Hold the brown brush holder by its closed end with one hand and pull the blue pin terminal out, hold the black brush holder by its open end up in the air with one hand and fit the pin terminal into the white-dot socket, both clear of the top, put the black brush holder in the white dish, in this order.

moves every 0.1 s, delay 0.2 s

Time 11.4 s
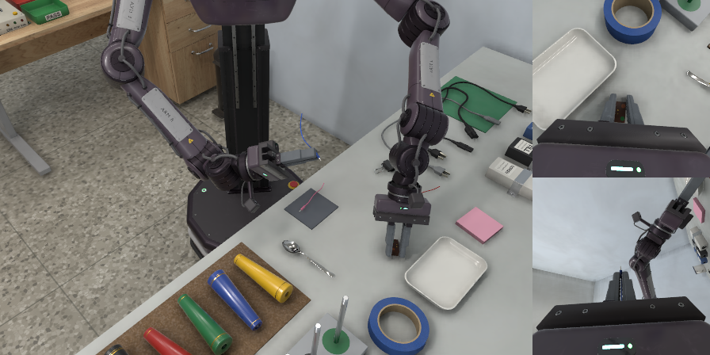C545 R526665425592462488540585536004e417646480 L571717398494587451401500512018e592633503

R495501509477497508500
R495501509477497508500e502479488
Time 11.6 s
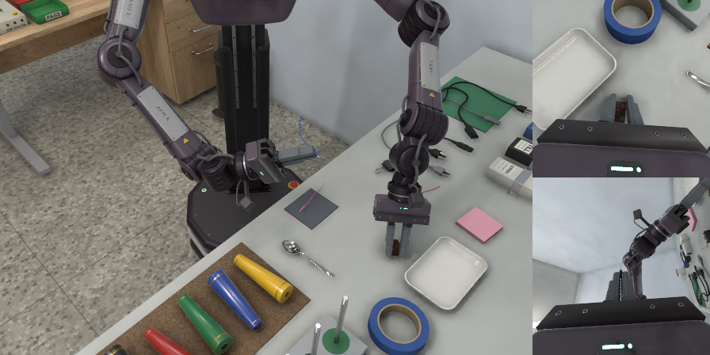C545 R525665427594467496533592521004e417643478 L571717398494587451401500512018e592633503

R495501508477497508500e501478488
R496500508479497508500e499480490
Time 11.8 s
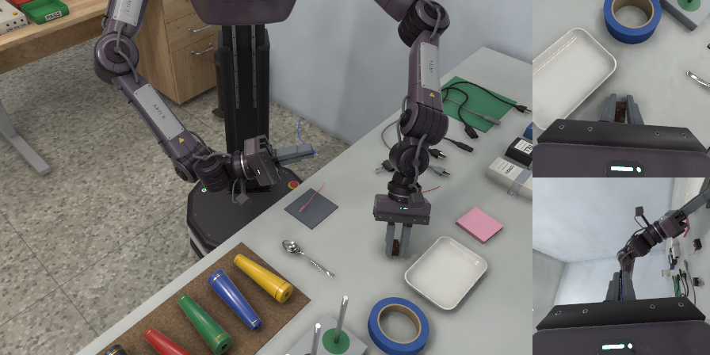C545 R524666429596473503527596505004e417638476 L571717398494587451401500512018e592633503

R495501507482498507500e499482492
R496501506486498505500
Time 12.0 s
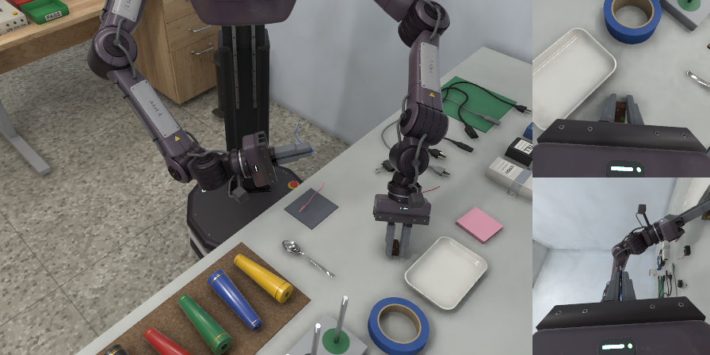C545 R523666430598480509521597489004e416633473 L571717398494587451401500512018e592633503

R497501505489499504500 L498500501500500500523
R498500503494499502500
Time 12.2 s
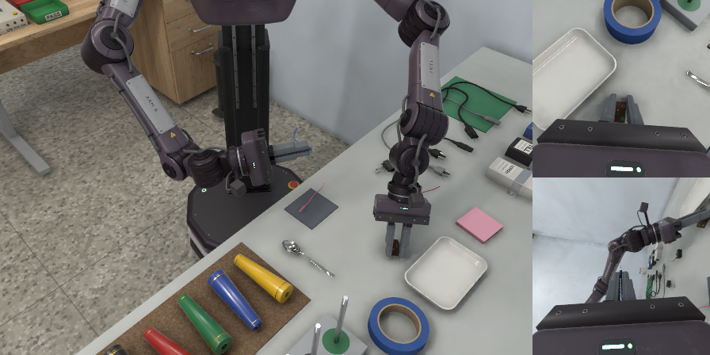C545 R522666431598485513517596478004e415629472 L571717398494587451401500512018e592633503

hold
hold
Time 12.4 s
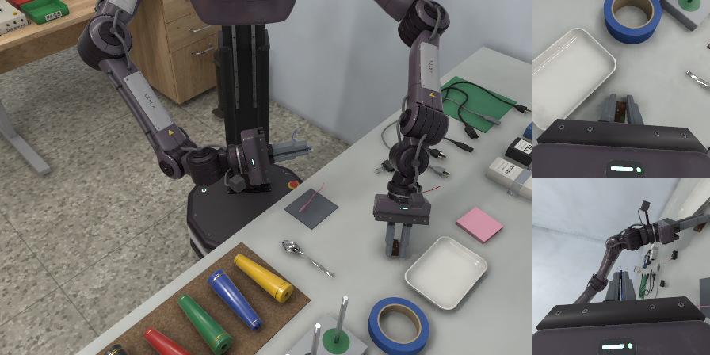C545 R522667432598488514515595473004e415627471 L571717398494587451401500512018e592633503

L499499501
hold
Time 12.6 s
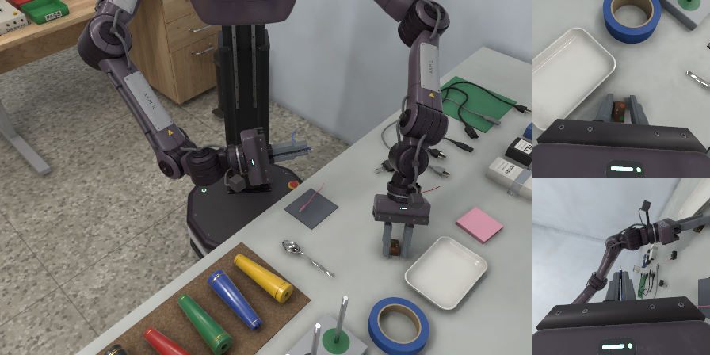C545 R522667432598488514516595473004e415627471 L571717398494587451401500512041e592633503

hold
hold
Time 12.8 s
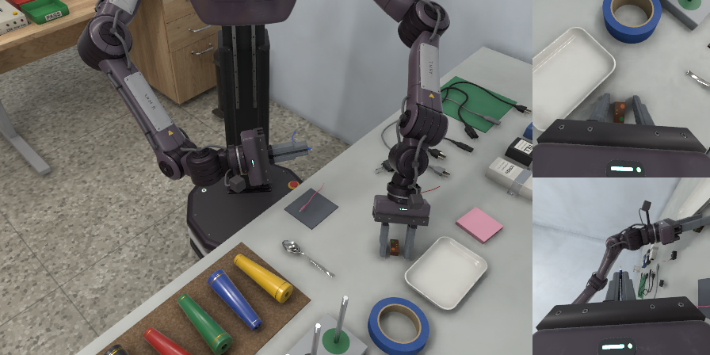C545 R522667432598488514516595473004e415627471 L571717398494587451401500512041e592633503

hold
L500489503
L500478506500499500500
